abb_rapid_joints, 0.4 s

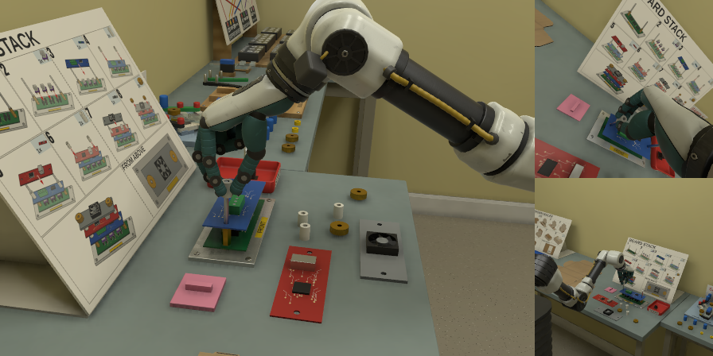R joints 43 -1 82 -6 -79 8, 655 -238 98, 7 0 -100, 99 -15 7, 3, tips 15 38 124, 24 54 126, 6 58 125, -10 42 56, -22 42 51. Torso joints 290. Base. Camera 613 376 372, -1 -92 -40, -100 -1 3
MoveAbsJ [43.0,-1.1,81.5,-6.4,-79.3,7.8], vmax, fine, tool0;
g_MoveTo 3.4;
Set_thumb [15.2,37.6,124.2];
Set_index [24.1,54.0,125.7];
Set_middle [5.8,58.0,125.2];
Set_ring [-9.9,42.2,56.2];
Set_little [-21.8,41.8,51.0];
Set_torso [289.5];
Set_base [0.0,0.0,0.0];

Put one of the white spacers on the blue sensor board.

MoveAbsJ [42.8,-1.1,81.4,-6.4,-78.9,7.8], vmax, fine, tool0;
g_MoveTo 0.0;
Set_thumb [16.1,49.8,119.5];
Set_index [22.1,46.6,122.9];
Set_middle [5.4,52.4,122.1];
Set_ring [-10.4,41.8,56.8];
Set_little [-21.4,41.8,50.9];
Set_base [0.1,0.0,0.0];
